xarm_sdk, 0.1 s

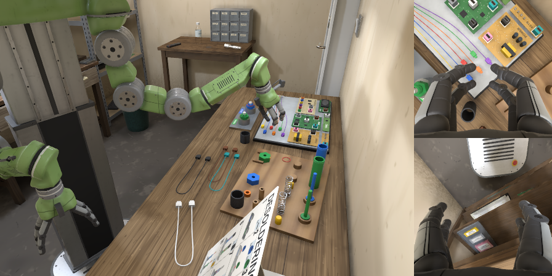R 272 -145 794, 0 0 -100, 9 100 0, 126, tips 18 -74 147, 18 74 147, -18 74 147, -18 -74 147. L 401 663 901, 14 40 -91, 94 -34 0, 25, tips 18 21 146, 18 -20 146, -18 -21 147, -18 20 146. Base. Camera 959 -232 1427, -63 58 -51, 69 72 -3
right.set_servo_cartesian([272.0, -145.5, 794.4, 179.8, 0.0, 175.1])
right.set_gripper_position(850)
right.move_thumb(18.4, -73.8, 146.7)
right.move_index(18.4, 73.7, 146.7)
right.move_middle(-18.4, 73.7, 146.7)
right.move_ring(-18.4, -73.6, 146.7)
left.set_servo_cartesian([401.0, 663.0, 901.0, -179.7, -24.9, 70.1])
left.set_gripper_position(171)
left.move_thumb(18.4, 20.9, 146.5)
left.move_index(18.4, -20.5, 146.2)
left.move_middle(-18.4, -21.1, 146.6)
left.move_ring(-18.4, 20.1, 146.4)
base.move(0.0, 0.0, 0.0)

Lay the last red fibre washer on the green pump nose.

right.set_servo_cartesian([271.8, -145.5, 794.5, 179.8, 0.0, 175.1])
left.set_servo_cartesian([447.4, 633.8, 895.8, -180.1, -25.1, 64.8])
left.set_gripper_position(173)
left.move_thumb(18.4, 21.1, 146.5)
left.move_index(18.4, -20.8, 146.3)
left.move_middle(-18.4, -21.0, 146.1)
left.move_ring(-18.4, 20.2, 146.1)
base.move(-0.1, 0.1, 0.0)
